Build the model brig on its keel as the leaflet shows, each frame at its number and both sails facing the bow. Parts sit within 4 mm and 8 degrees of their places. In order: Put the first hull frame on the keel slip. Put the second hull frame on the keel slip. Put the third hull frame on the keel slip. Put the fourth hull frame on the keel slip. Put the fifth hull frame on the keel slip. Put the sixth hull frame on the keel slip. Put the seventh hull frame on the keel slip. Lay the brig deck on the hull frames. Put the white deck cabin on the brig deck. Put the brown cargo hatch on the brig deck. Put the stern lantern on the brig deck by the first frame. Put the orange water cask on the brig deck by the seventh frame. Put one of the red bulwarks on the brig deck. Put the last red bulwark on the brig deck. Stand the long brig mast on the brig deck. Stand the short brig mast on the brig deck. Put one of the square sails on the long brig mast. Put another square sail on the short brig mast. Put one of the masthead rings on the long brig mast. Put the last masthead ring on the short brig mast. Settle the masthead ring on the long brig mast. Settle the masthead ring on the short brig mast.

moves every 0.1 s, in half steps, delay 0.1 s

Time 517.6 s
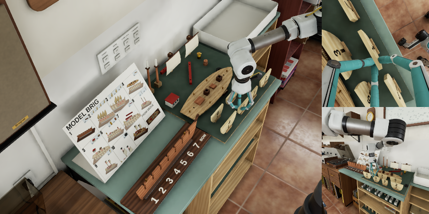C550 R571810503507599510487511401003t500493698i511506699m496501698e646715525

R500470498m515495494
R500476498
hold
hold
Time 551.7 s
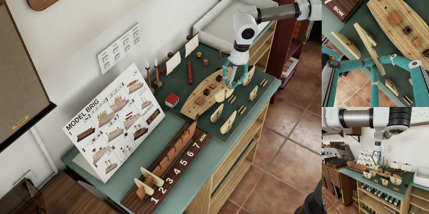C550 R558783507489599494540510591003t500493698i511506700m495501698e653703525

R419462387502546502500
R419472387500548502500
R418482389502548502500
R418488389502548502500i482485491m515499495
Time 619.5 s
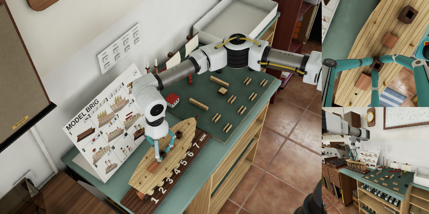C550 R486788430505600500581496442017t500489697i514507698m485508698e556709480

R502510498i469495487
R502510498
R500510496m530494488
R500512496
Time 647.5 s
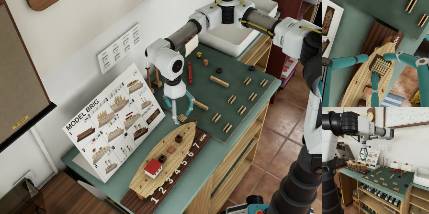C550 R503783467510599497576491435036t500477699i522512700m478511700e553707536

R451528389498490502500m517498496
R461538408i483498496
R473544429498494502500
R484536454i482498496m518498496
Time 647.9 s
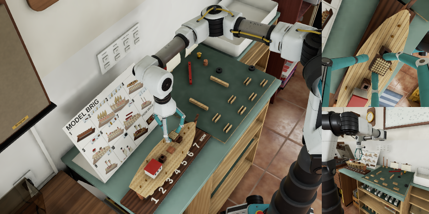C550 R494786448510599497579490440036t500477699i522512700m478511700e540710522

R492522475
hold
Ri481497495m519497495
hold
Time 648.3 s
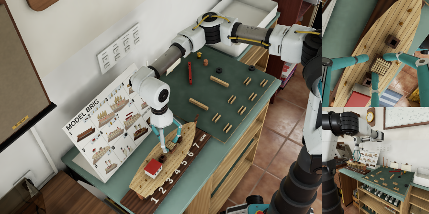C550 R492791442510599496580490441036t500477699i522512700m478512700e537712517

hold
R502498498i480497495m520497495
R502500498
R504506498498498500500m521497494
R504512500496498500500i479497494
R504514500e505502509
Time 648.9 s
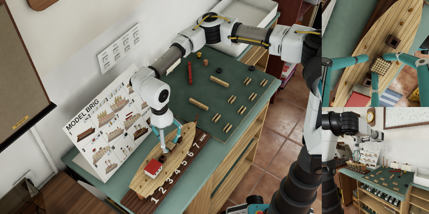C550 R492792442510599495580490441035t500477699i522512700m478512700e537712517

R502514498i478497494e502504502
R502512498m522497494
R502510496
R502510498i477497494
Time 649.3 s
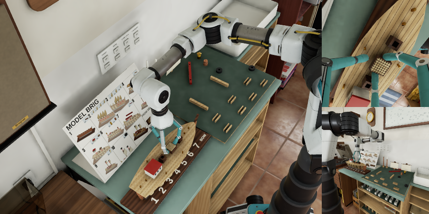C550 R492794442510599494581489442035t500477699i522512700m478512700e537713518

R502510498m523497493
R502510498
Ri477497493
R502504498i476497493m524497493
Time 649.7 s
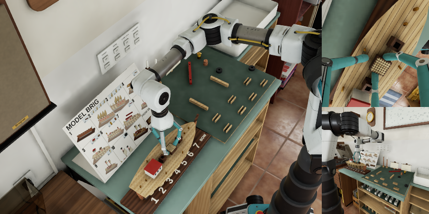C550 R492796442510599494581489442035t500477699i522512700m479512700e538714517

hold
Ri475496493
hold
Rt500499501m525497493
hold
Rt500492501i480500494m519500494
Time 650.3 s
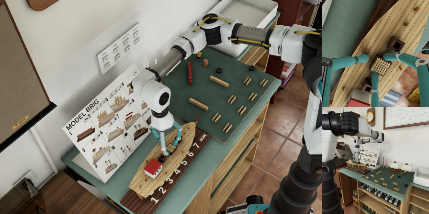C550 R492796443509599494581489442035t500478699i522512700m479512700e538714517

Rt500487501i483502494m516502494
R502500498t500486501i484502494m515503495
R502500498t500487501i486503495m514503495
R502500498500500498500t500490501i487503496m513503496
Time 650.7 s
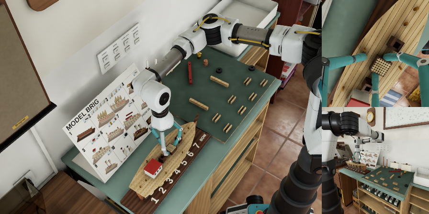C550 R492796442509599494581489442041t500471699i522513698m478513698e538714517

Rt500492501i488503497m512503497
Ri489503497m511503497
Ri490502498m510503498
Rt500496501i491502498m509503498
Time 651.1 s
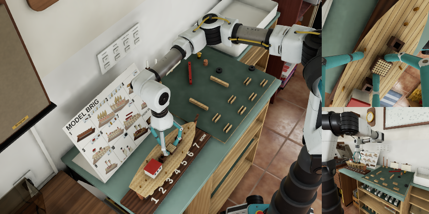C550 R492796443510599494581489442046t500466699i522515698m478515698e537714517

R504502496i492502499m508503499
Rt500497501i493502499m507503499
Ri494502499m506502499
Rt500498501i495501499m505501500
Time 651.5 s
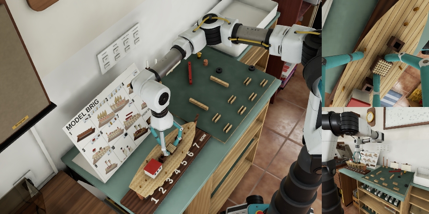C550 R492796442510599494581489442048t500465699i522517698m478517698e537714517

Rt500499501i496500500m504500500
Rt500500501i497500500m504499500
R502494498t500501501i498499500m503498500
R504476498i498499500m502498500
R504462500t500502500i499499500m501498500
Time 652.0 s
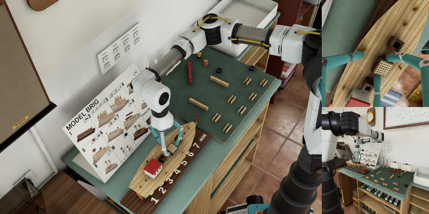C550 R492796442510599495581489442049t500465701i523517699m477518699e537714517

R504458504t500502499i500499500m500498500
R506460519500496500500t500508499i502498500m499498500
R510458537500494500500m499498500
R518456564500490502500t500506500i502499501m499499501
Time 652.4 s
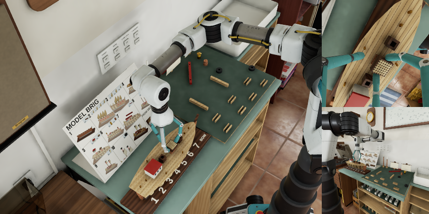C550 R492790444510599494581489443045t500471700i525516699m476515699e539711520

R527458593502486502500t500503499i495496499m505496499
R535468616502484502500t500501500i499499500m501499500
R539480631502482502500t500502500i499499500m502499500
R541494635502478502500t500506499i494497499m506496499
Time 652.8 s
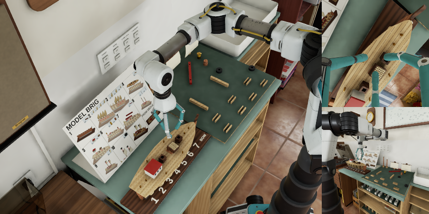C550 R495784457509599495585490448038t500475699i522513699m478513699e545708529

R543504637502476502500t500499500i499499500m501499500
R541512637502476502500t500497500
R541518637502476502500i502501501m497502501e598490570
R541522637502474502500
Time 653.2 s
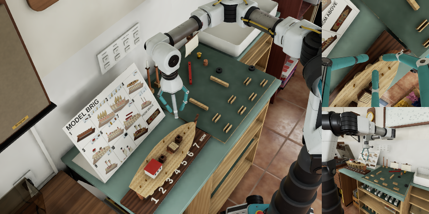C550 R501784479508600497591491459035t500476699i521512699m480511699e560707543

R541526635502472502500
R539528634502472502500
R539530634502472502500
R537530636502472504500
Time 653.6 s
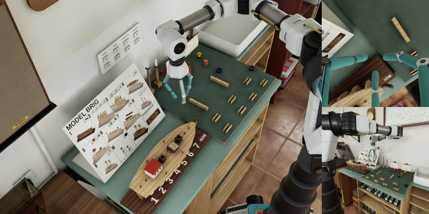C550 R508789505507600498596493475038t500475699i522513699m478512700e580706554

R537530636502472504500
R537526636502472504500
R539526636502472504500
R539522636502472504500
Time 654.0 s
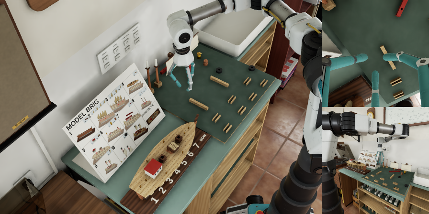C550 R513794525505600499599495488038t500475699i522513699m478512700e590706558

R541520639502472504500
R541518639500472504500
R541518637500472504500
R541520637500474504500
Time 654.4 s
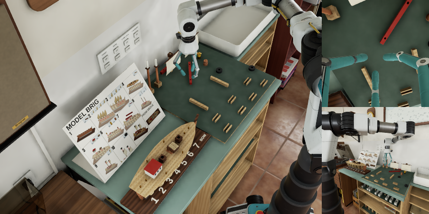C550 R519798551503600500600497506038t500475699i522513699m478512700e605704561

R543520637502474504500
R543522637502476502500
R543522637502476502500
R541524635500480502500
